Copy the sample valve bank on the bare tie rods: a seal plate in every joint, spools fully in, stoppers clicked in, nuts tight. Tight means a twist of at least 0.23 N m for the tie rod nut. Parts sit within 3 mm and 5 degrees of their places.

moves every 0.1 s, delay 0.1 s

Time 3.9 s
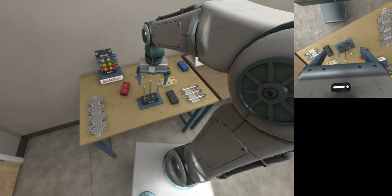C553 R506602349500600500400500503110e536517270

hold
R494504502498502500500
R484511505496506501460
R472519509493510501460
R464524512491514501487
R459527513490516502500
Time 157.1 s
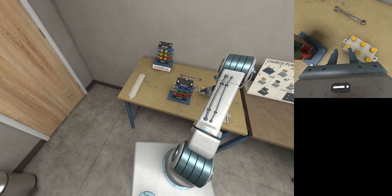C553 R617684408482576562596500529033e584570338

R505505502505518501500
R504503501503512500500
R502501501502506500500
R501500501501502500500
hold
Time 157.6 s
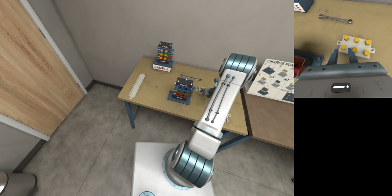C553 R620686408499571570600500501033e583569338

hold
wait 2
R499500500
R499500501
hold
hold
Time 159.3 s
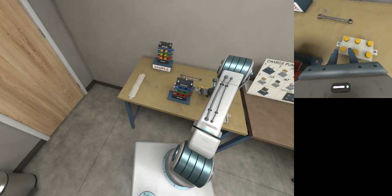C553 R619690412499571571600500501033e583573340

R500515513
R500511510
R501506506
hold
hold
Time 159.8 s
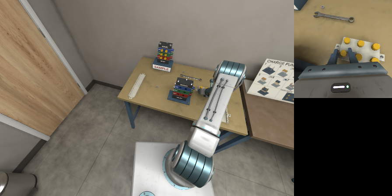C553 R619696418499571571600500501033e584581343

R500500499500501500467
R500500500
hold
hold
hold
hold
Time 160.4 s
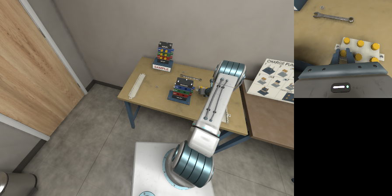C553 R619696418500571571600500500020e584581343

R499487498501498498500
R498475493502496495500
R493468483505489487500
R488471472508483480500
R483475467509480476500
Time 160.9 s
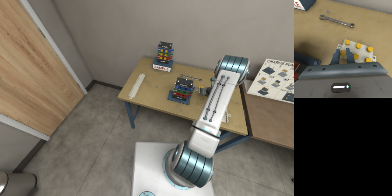C553 R618687413501567574599487510020e581573341

R480478466509480475500
R476481467510479475500
R472484467510479475500
R469488468510479474500
R465491470510479474500
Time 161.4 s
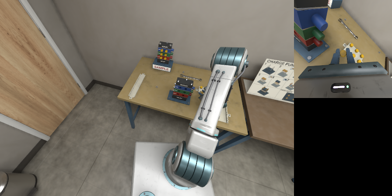C553 R606676395499554584574444537020e573564340

R462496473509478475500
R460499476509478475500e485512514
R457502480510479475500e482518517
R454505485510479475500
R453509491510479475500
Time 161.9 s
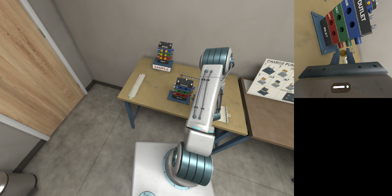C553 R586675383488542590525414543021e565567345

R454511497509479475500
R456514505509479476500
R459515512509480476500
R466514516508482479500
R474511517507485483500
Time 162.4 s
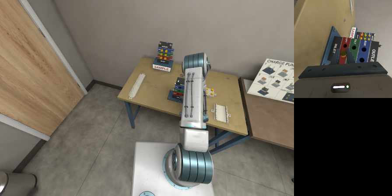C553 R565680384473536589476408530021e551579354

R482508514505489487500
R489506510503493491500
R494503506502497495500
hold
R500500500500500500500
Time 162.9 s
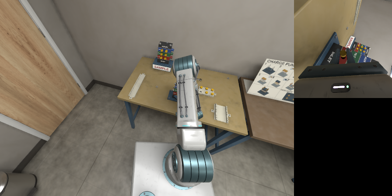C553 R556684390465535587453413516021e542584357

hold
hold
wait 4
R504499504e498501501
R508499509499499500500
R508499512
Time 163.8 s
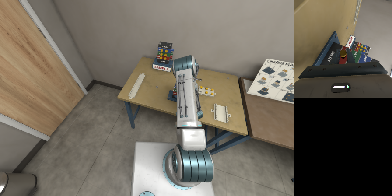C553 R558684391465535587453413516021e542585357

R506500512
R504499512
R503500510
R502500508
R502500507
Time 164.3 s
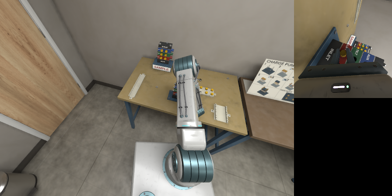C553 R560684396464537586453413517020e543584357

R500500502
R498499497
R498499496
hold
hold
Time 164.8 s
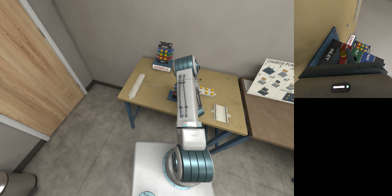C553 R560684394464536586453414516021e543584356

R498500497500500501510
R498500497500500501509
hold
R500499499
R500499493499500500500
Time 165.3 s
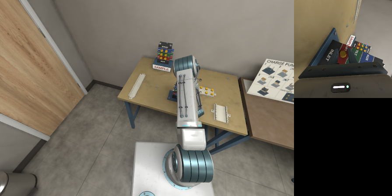C553 R559684394464536586453413516029e543584357

R499499480498502502500
R508497468494506508500
R523493462489511515500
R539491464485514521505e533483490
R549492472484516523500
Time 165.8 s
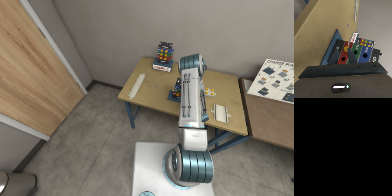C553 R563683383467539586464411527029e548581355

R554496486483517524500
R556498502483517524500
R555502516483517523500
R550505527483516523500e518496492
R545506534483517523500e513502496
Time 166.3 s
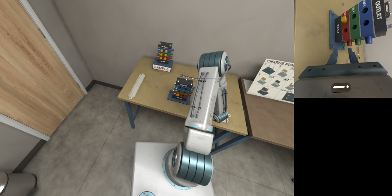C553 R592681380473553580519421559034e566573348

R542507538483517523500e512508499
R539507541483517522500
R536508543483517522500
R533507545484517523500
R531507545484517523500
